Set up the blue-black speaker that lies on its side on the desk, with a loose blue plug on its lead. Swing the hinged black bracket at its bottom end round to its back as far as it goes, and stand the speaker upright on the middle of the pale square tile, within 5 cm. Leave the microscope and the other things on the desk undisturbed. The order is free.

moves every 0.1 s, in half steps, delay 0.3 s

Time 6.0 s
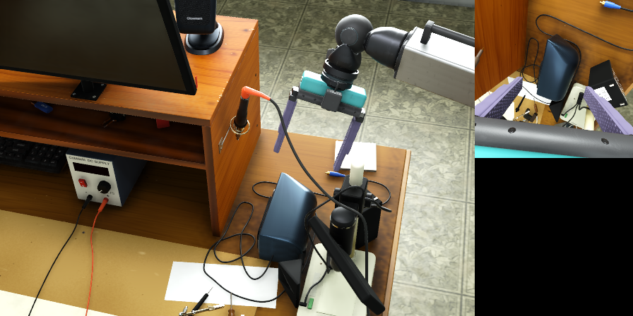C542 R526744514469591471595526480118e569683522

R492510494488500495500
R496504498496500500500
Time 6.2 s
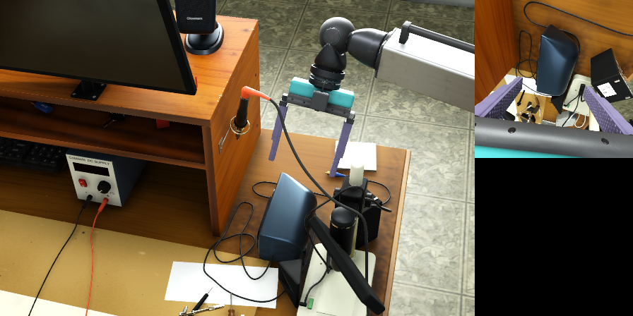C542 R524749513475586456596514474118e562690531

hold
hold
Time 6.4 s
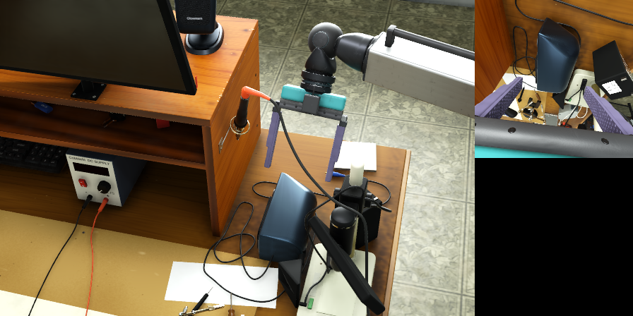C542 R522751512478583448596508472118e559694535

R498508498
R496518494500500498500
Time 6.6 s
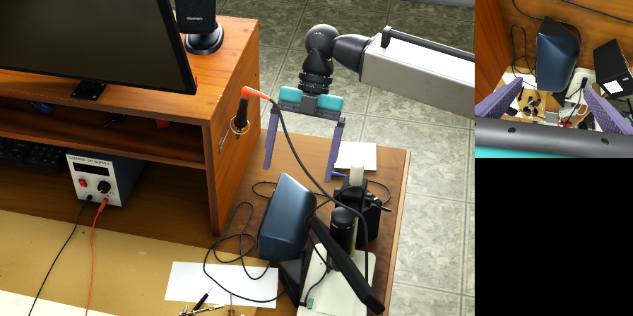C542 R522751512478582446596507472118e558695536

R495534486498500494500
R491548480498500492500
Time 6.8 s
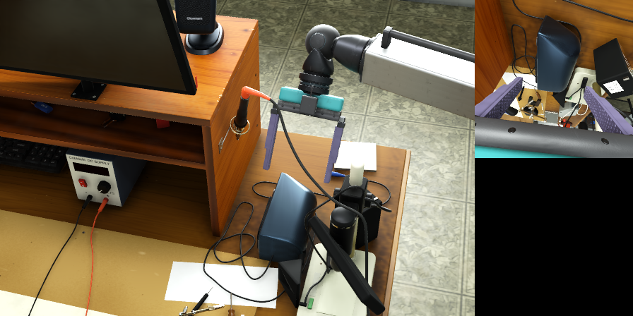C542 R522752512478582446596507472118e558695536

R489558475498498492500
R489564475498498494500
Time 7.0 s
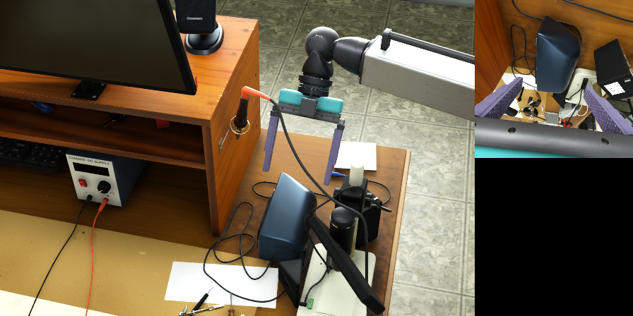C542 R521753511479582446596507472118e557697535

R491566476498500496500
R493562476
